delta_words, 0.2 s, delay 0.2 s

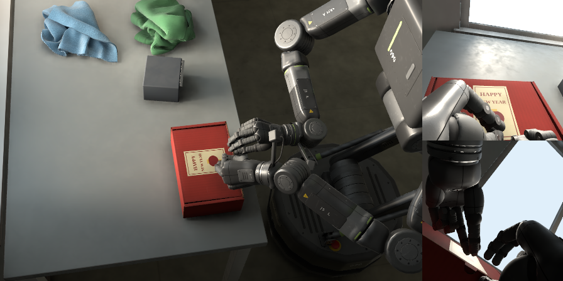R 154 1211 723, -84 53 -14, -52 -85 -9, 22, tips 15 28 124, 23 65 125, 6 65 126, -10 40 66, -21 39 60. L 125 1200 684, -23 68 69, 95 -1 33, 0, tips 14 -38 124, 23 -46 124, 6 -49 125, -10 -42 60, -22 -40 55. Base. Camera 2057, 6 85 52, 100 -7 0

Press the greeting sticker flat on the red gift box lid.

R right 24 up 32 away 35 tipaway 0 open 20t500490500i500510500m500510500r500500500l500500500 L right 27 up 43 near 48 open 30t501514501i501477502m500479501r500500504l500500503 B500500500
